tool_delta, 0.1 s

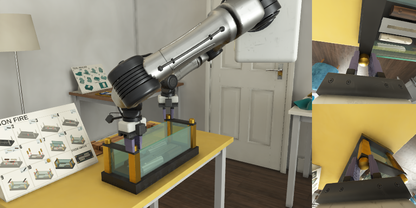R 51 394 1411, 0 100 0, 100 0 3, 26. L -91 394 1003, 0 100 0, 63 0 78, 26. Base. Camera 1369, -1 23 97, 100 3 0

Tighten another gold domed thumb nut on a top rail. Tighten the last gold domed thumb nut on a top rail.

R499500500500500559474 L499500500500500559474 B500500500
